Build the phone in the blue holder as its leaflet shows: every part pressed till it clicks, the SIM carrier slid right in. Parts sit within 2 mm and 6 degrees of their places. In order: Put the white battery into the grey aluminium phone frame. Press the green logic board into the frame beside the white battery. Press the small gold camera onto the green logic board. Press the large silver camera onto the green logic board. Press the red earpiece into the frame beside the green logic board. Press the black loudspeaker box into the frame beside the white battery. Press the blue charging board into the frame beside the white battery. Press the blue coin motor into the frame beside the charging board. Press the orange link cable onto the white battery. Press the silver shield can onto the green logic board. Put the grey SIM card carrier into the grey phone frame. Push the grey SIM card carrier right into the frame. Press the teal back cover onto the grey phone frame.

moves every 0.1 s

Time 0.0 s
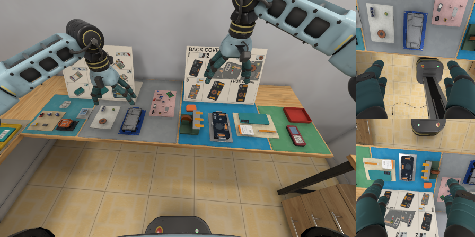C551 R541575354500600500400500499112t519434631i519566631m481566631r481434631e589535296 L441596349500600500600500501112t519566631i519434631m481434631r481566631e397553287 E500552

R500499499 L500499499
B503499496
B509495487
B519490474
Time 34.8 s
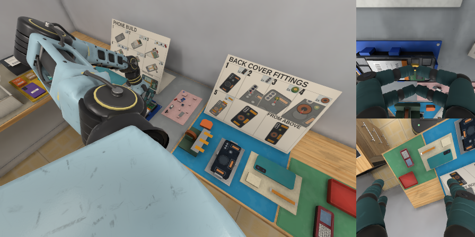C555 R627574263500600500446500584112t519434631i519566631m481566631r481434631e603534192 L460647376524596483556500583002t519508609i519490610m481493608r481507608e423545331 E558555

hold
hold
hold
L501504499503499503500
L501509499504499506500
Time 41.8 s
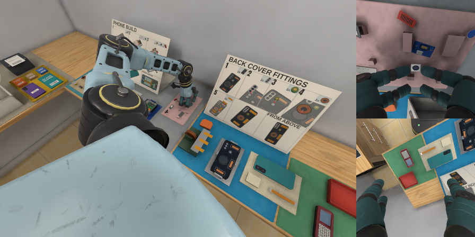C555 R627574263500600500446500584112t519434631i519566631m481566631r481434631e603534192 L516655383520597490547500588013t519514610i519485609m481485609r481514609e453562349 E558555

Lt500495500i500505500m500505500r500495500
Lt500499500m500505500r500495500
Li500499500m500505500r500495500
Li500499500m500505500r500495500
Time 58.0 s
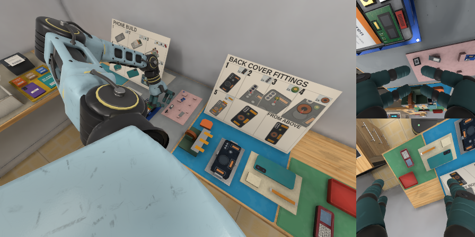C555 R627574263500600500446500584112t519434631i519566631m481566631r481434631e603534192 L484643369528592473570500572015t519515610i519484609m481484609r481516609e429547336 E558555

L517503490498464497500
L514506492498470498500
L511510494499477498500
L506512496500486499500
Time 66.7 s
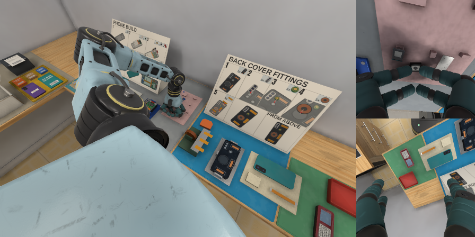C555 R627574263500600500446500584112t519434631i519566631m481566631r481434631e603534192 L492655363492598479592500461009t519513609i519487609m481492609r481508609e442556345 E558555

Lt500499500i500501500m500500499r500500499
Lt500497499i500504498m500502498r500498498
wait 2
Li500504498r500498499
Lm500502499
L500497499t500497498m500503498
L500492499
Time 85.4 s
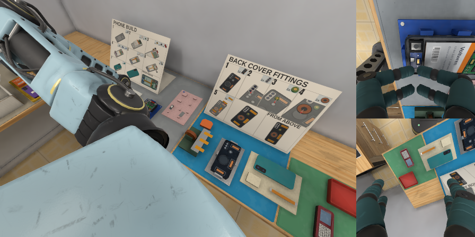C555 R627574263500600500446500584112t519434631i519566631m481566631r481434631e603534192 L453649351519597488555500584003t519509609i519490609m481491609r481510609e421531323 E558555

L500495499
L500488500
L504480504500496500500t500503500i500497500m500497500r500503500e497493491
L511475511500489500500e498492492
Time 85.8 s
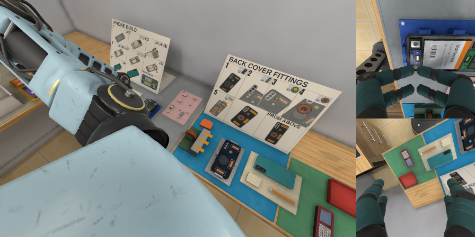C555 R627574263500600500446500584112t519434631i519566631m481566631r481434631e603534192 L454646351519597488554500584004t519510609i519490609m481490609r481510609e420529321 E558555

L521477520500480500500t500503500
L529483529500472500500
L534490535500466500500
L537495537500464499500
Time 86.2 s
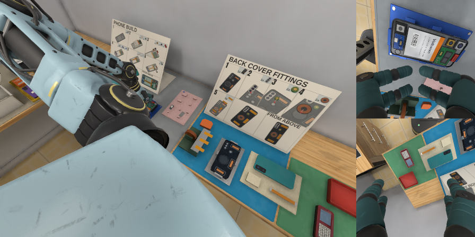C555 R627574263500600500446500584112t519434631i519566631m481566631r481434631e603534192 L463639361521598494526501597009t519513609i519488609m481488609r481512609e422527324 E558555

L537498538501464499500
L537499537501464499500
L537499537501463500500e518513523
L537499537501463500500
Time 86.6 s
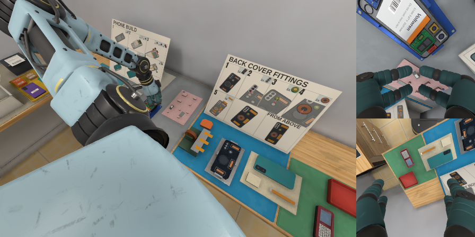C555 R627574263500600500446500584112t519434631i519566631m481566631r481434631e603534192 L474639373522597502487500599009t519513609i519488609m481487609r481513609e429530332 E558555

L537499537501463500500
L537499538501463500500
L537499538501463499500
L537499538501463500500
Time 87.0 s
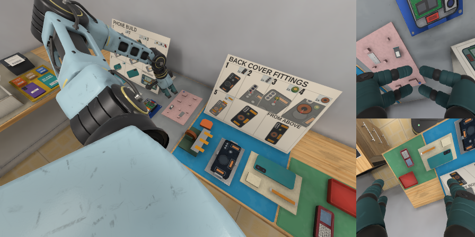C555 R627574263500600500446500584112t519434631i519566631m481566631r481434631e603534192 L489639389518598513441500580009t519513609i519487609m481487609r481513609e435538340 E558555

L537500537501463500500
L537502538501463500500
L535507537502465500500
L532514533502468500500
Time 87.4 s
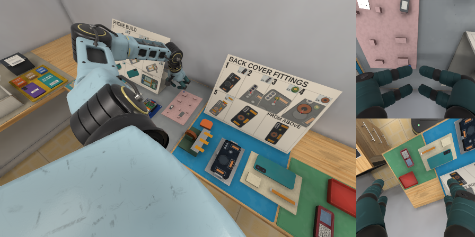C555 R627574263500600500446500584112t519434631i519566631m481566631r481434631e603534192 L502640403511598519412501547009t519513609i519487609m481487609r481513609e443556346 E558555

L526521525501475500500
L517526515501484500500
L509525507501491500500
L503519502
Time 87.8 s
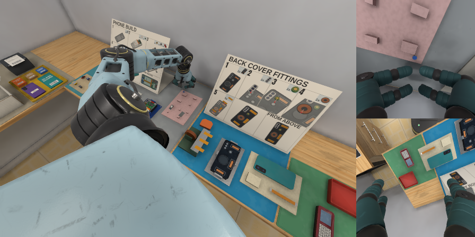C555 R627574263500600500446500584112t519434631i519566631m481566631r481434631e602534192 L509648410506598521403501524009t519513609i519487609m481487609r481513609e454570347 E558555

L501511500
hold
L500501499
hold
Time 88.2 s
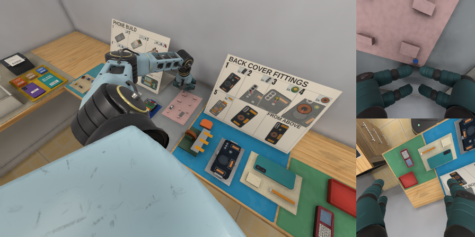C555 R627574263500600500446500584112t519434631i519566631m481566631r481434631e603534192 L509651411506598521403500523009t519513609i519487609m481487609r481513609e456572347 E558555

hold
hold
L499503498
L499508497
L499510497
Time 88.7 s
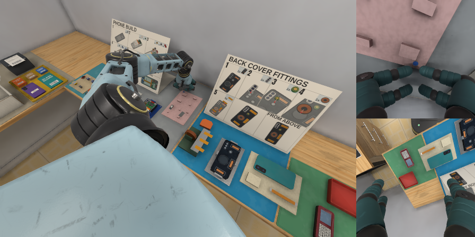C555 R627574263500600500446500584112t519434631i519566631m481566631r481434631e603534192 L509653411505598521403500523009t519513609i519487609m481487609r481513609e456572347 E558555

L500508498
L500506499
L500504499t500495500i500505500m500505500r500495500
hold
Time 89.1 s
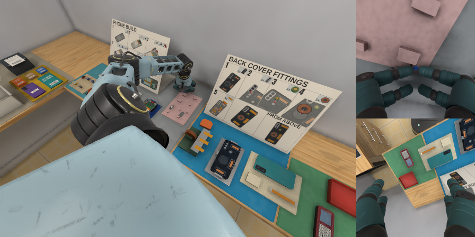C555 R627574263500600500446500584112t519434631i519566631m481566631r481434631e603534192 L509656411506598521403500523008t519512609i519488609m481488609r481512609e457574347 E558555

Lt500495500i500505500m500505500r500495500
Lt500500499i500500499m500505500r500495500
Lt500499499i500502499m500501499r500499499
Lt500497497i500504496m500503497r500497497
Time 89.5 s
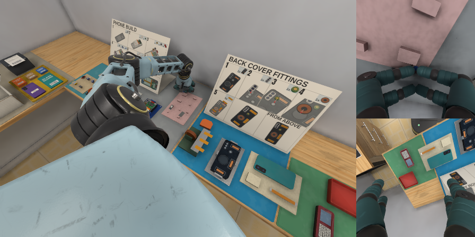C555 R627574263500600500446500584112t519434631i519566631m481566631r481434631e603534192 L509656411505598521403500523002t519509609i519491609m481493609r481507609e457574347 E558555

hold
Lt500497499i500504498
hold
L499496498t500498499i500503499m500501499r500499499
L499491498
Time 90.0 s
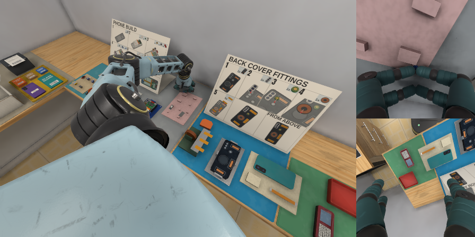C555 R627574263500600500446500584112t519434631i519566631m481566631r481434631e603534192 L509655411505598521403500523001t519508609i519491609m481494608r481506608e457574347 E558555

L499482498501501500500
L497473496501503500500t500499500m500501500
L490464489500510500500r500499500
L482460479500518500500
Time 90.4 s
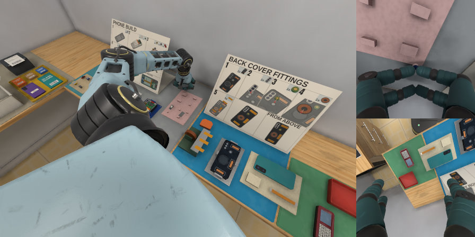C555 R627574263500600500446500584112t519434631i519566631m481566631r481434631e602534192 L508647409506597522404500527000t519508609i519492609m481493608r481507608e452568347 E558555

L472467468500527500500
L465478460500534500500t500498498m500502499r500498499
L461489455499538500500t500497498i500503498e470441485
L460495454499540501500i500504498m500503498r500497498e478447483
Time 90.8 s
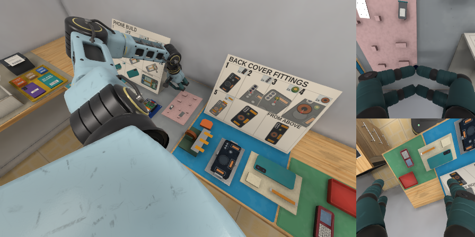C555 R627574263500600500446500584112t519434631i519566631m481566631r481434631e603534192 L498639397514597519421499561000t519508609i519492609m481493608r481507608e439547343 E558555

L459498454499540500500i500504497e481456481
L459500455499541501500
L459500455499541500500
L460500455499540500500
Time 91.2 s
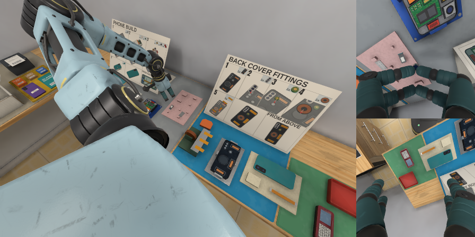C555 R627574263500600500446500584112t519434631i519566631m481566631r481434631e603534192 L484639381520597510459499591000t519508609i519492609m481494608r481506608e433532336 E558555

L460499454499540500500
L460499455499540500500
L460500455499541500500
L461502455499540500500
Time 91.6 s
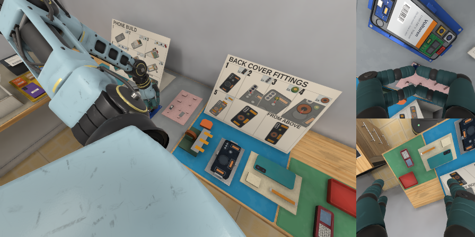C555 R627574263500600500446500584112t519434631i519566631m481566631r481434631e603534192 L470639365523597499507499600000t519508609i519492609m481494608r481506608e426526328 E558555

L464505457499538500500e483498478
L467509462500534501500e487500483
L475516470500526501500
L482521479500518501500
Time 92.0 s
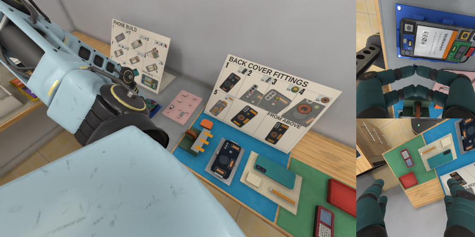C555 R627574263500600500446500584112t519434631i519566631m481566631r481434631e603534192 L459642352520597490547499588000t519508609i519492609m481494608r481506608e421526321 E558555

L491520488499510500500
L496515495
Li500503498m500501499r500499499
Lt500498499
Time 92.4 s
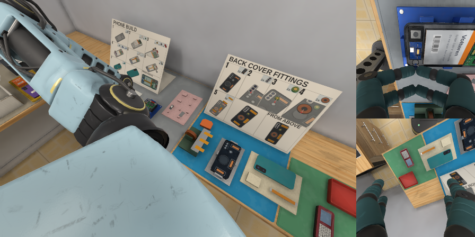C555 R627574263500600500446500584112t519434631i519566631m481566631r481434631e603534192 L457648349519597487555500584000t519508609i519492609m481494608r481506608e421529323 E558555

hold
hold
hold
L500503499
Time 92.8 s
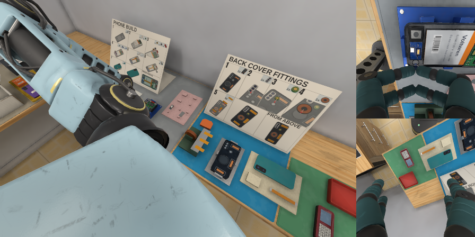C555 R627574263500600500446500584112t519434631i519566631m481566631r481434631e603534192 L457648349519597488555500584000t519508609i519492609m481493608r481507608e422529324 E558555

L501507498
L501507498
L501506498
L500506498
